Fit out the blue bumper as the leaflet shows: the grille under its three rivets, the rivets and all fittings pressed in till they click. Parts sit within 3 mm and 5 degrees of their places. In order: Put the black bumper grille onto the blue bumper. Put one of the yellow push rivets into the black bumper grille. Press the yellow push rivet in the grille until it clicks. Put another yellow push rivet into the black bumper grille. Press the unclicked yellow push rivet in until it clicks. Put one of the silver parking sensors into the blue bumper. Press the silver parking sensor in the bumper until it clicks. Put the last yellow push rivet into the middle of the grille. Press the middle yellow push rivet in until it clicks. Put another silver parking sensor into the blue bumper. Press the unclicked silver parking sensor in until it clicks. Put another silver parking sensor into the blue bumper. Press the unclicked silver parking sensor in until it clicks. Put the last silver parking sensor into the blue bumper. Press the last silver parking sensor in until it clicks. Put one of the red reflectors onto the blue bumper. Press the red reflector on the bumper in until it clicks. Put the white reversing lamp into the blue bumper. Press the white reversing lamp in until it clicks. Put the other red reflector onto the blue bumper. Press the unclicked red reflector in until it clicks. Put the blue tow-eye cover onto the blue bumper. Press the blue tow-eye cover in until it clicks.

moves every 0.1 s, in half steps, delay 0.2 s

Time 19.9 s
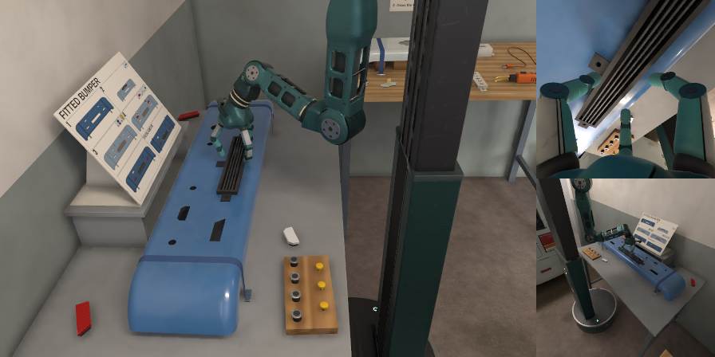C534 R470669537499600500600501506073t500452653i539522652m464521652e537627497

R505492378498438499500t500512500i490494500m509495500
R512498377498440499500t500512500i491495500m504498500
R519502377498440499500t500505500i496498500m504498500
R526504380498442499500t500502500m501500500
R535506380497446501500t500504498i495497498m506497498
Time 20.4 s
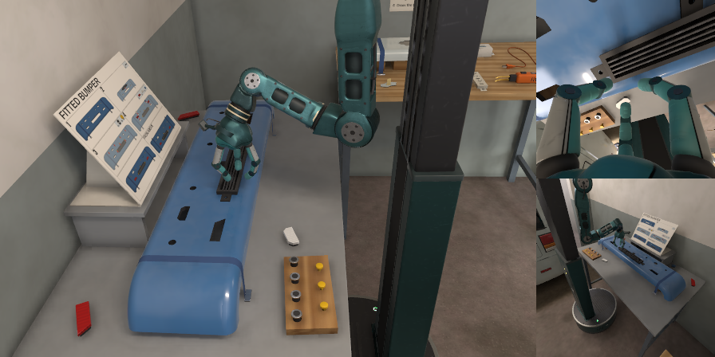C534 R472666505500600501581499559040t500471653i525514652m476514652e545627493

R541510381496450500500t500503500i498499500m501499500
R546514385496452498500t500503499i496498499m503498499
R551518389498456499500t500506498i492495497m508495497
R555520395498462499500t500500501i501501501m499501501
R557524398496466498500
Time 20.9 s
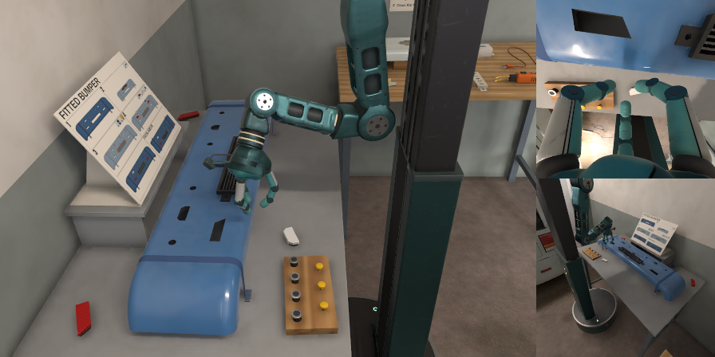C534 R484669473500600501543499590032t500475652i521512651m480512651e554626498

R560528402496468500500
R563532405496472500500t500499500
R567534407498476499500
R569538408498480499500
R569544412496482498500
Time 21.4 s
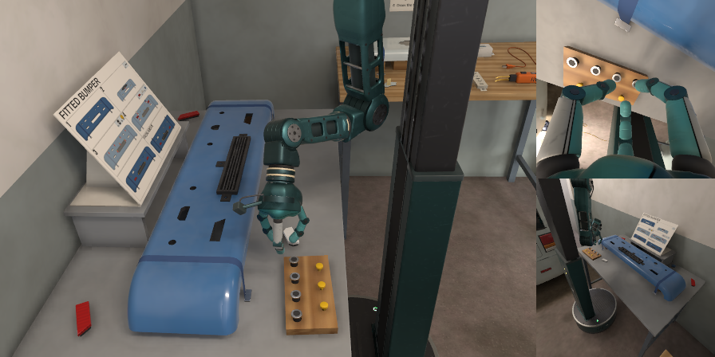C534 R501676447499600501514499599034t500474653i522513653m478513652e553625508

R562544422496484498500
R553544434498488499500
R541542450498492499500
R529538469
R514530484498498499500
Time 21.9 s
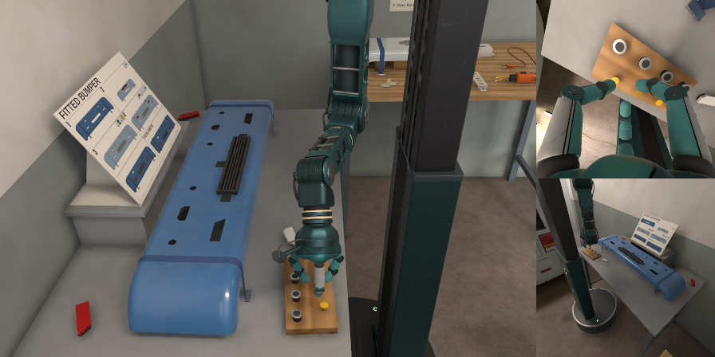C534 R518687427499600501499499600035t500474652i522513653m478513653e542627506

R503520493
R501512498
R500504500498500499500
hold
hold
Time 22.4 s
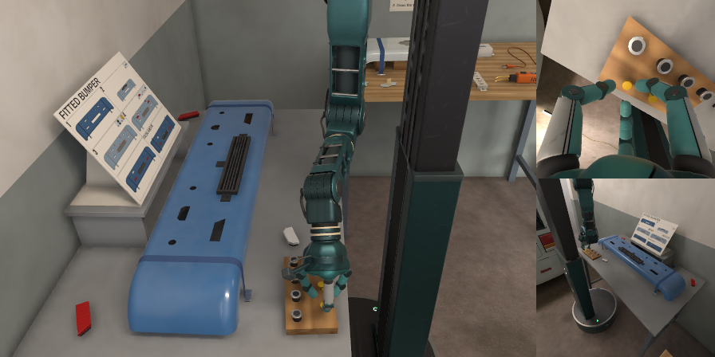C534 R521693424500600500498500600035t500474652i522513653m478513653e540627503

hold
R498516504t500505500i495497500m504497500
R499532506
R500530504t500505500i495497500m505497500
R500520500t500505500i495497500m505497500
R498512499t500505500i495497500m505497500
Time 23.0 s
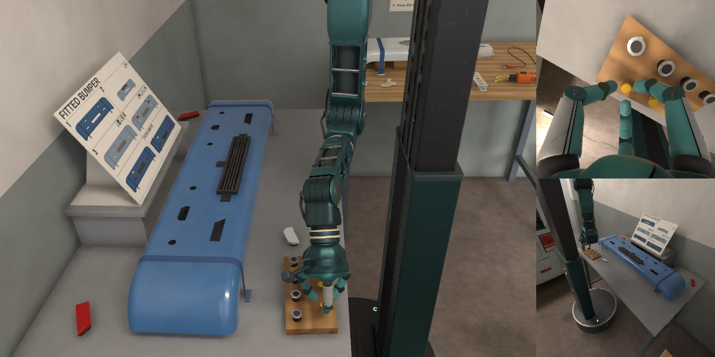C534 R521697424500600500498500600028t500478652i519511653m481511653e541627504

Rt500505500i495497500m505497500
R500500500t500505500i495497500m505497500
Rt500501500i498499499m502499499
Rt500505497i492495495m508495495
Rt500510494i486492491m514492491
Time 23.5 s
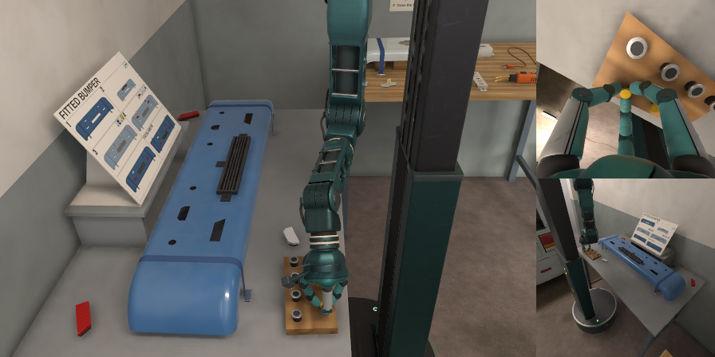C534 R520700424500600500498500600015t500484653i514508654m486508653e540627503

Rt500513493i483490490m516491490
hold
R500498500
R500486500
R497472501
